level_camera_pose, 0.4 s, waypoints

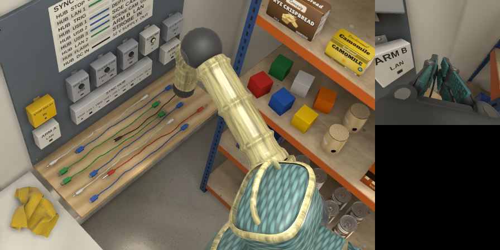R 187 1504 1361, 21 33 92, 95 15 -27, 10. Base. Camera 1696, 9 82 56, 99 -11 0
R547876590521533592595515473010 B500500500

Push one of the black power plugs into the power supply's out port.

R551852594479531593597516516000
